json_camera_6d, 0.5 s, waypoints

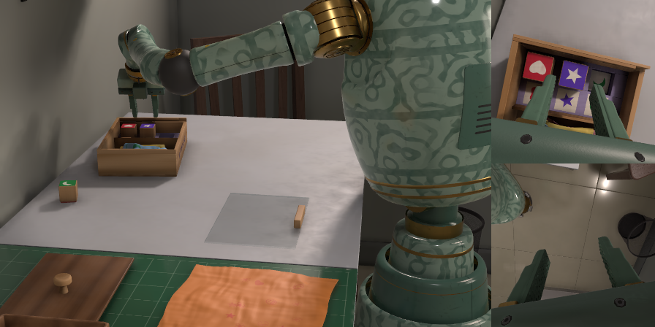R 433 -254 2233, 0 94 33, -22 -33 92, 58. L -252 -131 2051, 1 72 70, 100 1 -2, 41. Base. Camera 650, 0 -94 -33
{"right": {"position": [0.433, -0.254, 2.233], "rotation": [-0.976, 0.073, -0.207, -0.219, -0.326, 0.920], "gripper": 0.058}, "left": {"position": [-0.252, -0.131, 2.051], "rotation": [0.020, -0.699, 0.715, 1.000, 0.009, -0.019], "gripper": 0.041}, "base": [0.000, 0.000, 0.000]}

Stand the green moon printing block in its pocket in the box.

{"right": {"position": [0.433, -0.254, 2.233], "rotation": [-0.976, 0.073, -0.205, -0.218, -0.325, 0.920], "gripper": 0.058}, "left": {"position": [-0.311, -0.098, 1.879], "rotation": [-0.050, -0.528, 0.848, 0.999, -0.020, 0.047], "gripper": 0.041}, "base": [0.000, 0.000, 0.000]}
